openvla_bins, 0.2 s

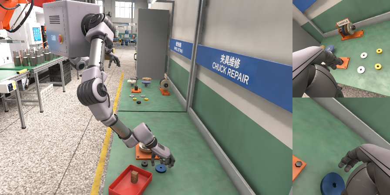R 79 346 974, -4 94 34, 100 4 2, 70, tips 15 5 124, 24 89 125, 5 89 125, -11 40 66, -27 37 59. L -305 -299 1788, -5 94 34, -69 22 -69, 96, tips 15 12 123, 26 -105 124, 5 -106 125, -16 -106 122, -40 -102 103. Base. Camera 685, 4 -94 -34

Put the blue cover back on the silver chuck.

128 137 131 128 128 128 157 128 134 128 128 124 128 128 124 128 128 128 128 128 128 128 128 128 128 128 128 128 255 128 128 128 128 128 128 128 128 128 128 128 128 128 128 128 128 128 128
